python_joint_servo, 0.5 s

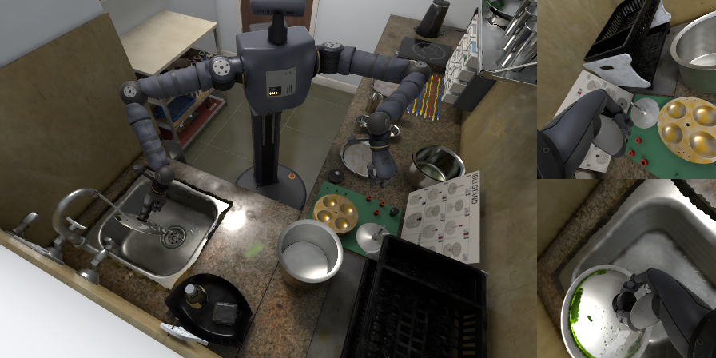R joints 57 88 -97 100 41 -58 -116, 376 -651 46, 63 -62 -47, -63 -6 -77, 31, tips 14 27 124, 24 71 125, 6 75 125, -10 43 56, -22 42 51. L joints 97 50 -97 108 59 -71 69, 585 208 244, 1 0 -100, -100 -9 0, 0, tips 21 -44 80, 17 -47 124, 6 -44 75, -10 -40 66, -22 -39 60. Torso joints 771. Base. Camera 1012 -303 1028, -56 16 -81, 26 96 1
right.servo_j([0.991, 1.544, -1.700, 1.742, 0.719, -1.019, -2.033])
right.gripper.move(0.031)
right.move_thumb(0.014, 0.027, 0.124)
right.move_index(0.024, 0.071, 0.125)
right.move_middle(0.006, 0.075, 0.125)
right.move_ring(-0.010, 0.043, 0.056)
right.move_little(-0.022, 0.042, 0.051)
left.servo_j([1.692, 0.876, -1.701, 1.885, 1.031, -1.233, 1.213])
left.gripper.move(0.000)
left.move_thumb(0.021, -0.044, 0.080)
left.move_index(0.017, -0.047, 0.124)
left.move_middle(0.006, -0.044, 0.075)
left.move_ring(-0.010, -0.040, 0.066)
left.move_little(-0.022, -0.039, 0.060)
torso.move(0.771)
base.move(0.000, 0.000, 0.000)

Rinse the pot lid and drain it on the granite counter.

right.servo_j([0.995, 1.563, -1.686, 1.756, 0.774, -0.946, -1.953])
right.gripper.move(0.016)
right.move_thumb(0.018, 0.055, 0.114)
right.move_index(0.022, 0.055, 0.121)
right.move_middle(0.006, 0.061, 0.121)
right.move_little(-0.021, 0.041, 0.051)
left.servo_j([1.692, 0.877, -1.701, 1.886, 1.031, -1.232, 1.213])
left.move_index(0.017, -0.048, 0.125)
left.move_middle(0.006, -0.044, 0.074)
